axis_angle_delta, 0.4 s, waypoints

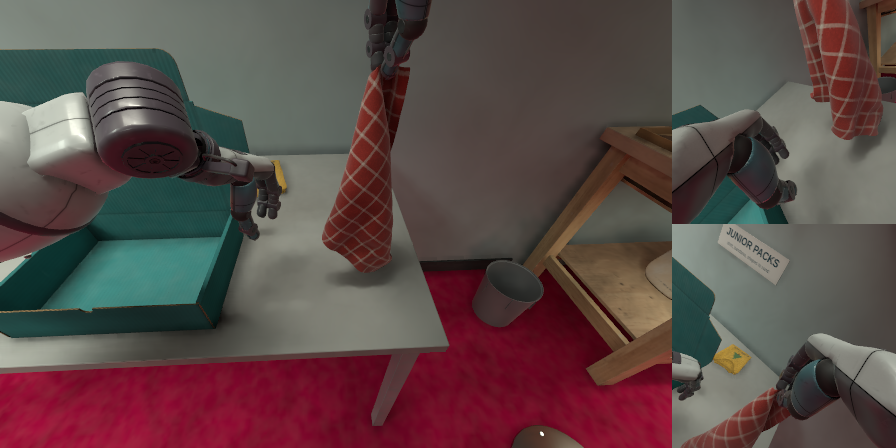R 644 -111 417, 26 6 -96, 94 23 26, 0, tips 21 52 151, 30 69 154, 6 69 153. L 628 100 168, 1 0 -100, -94 35 -1, 39, tips 21 -28 153, 30 -88 155, 6 -88 155. Base. Head -5 42. Camera 247 -7 491, 74 -7 -67, -9 -100 0

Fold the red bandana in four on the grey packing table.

right position: -0.5 -0.1 0.6; rotation: -0.01 0.00 1.00 7.5; thumb: 0.4 2.1 -0.9; index: 0.0 -1.4 -0.6; middle: 0.0 -0.5 -0.2
left position: -0.4 -0.1 0.7; rotation: -0.94 0.28 0.19 5.9; gripper: 4.0; thumb: 0.0 0.1 0.0; index: 0.0 0.0 0.0; middle: 0.0 0.0 0.0
head: -0.1 -0.1
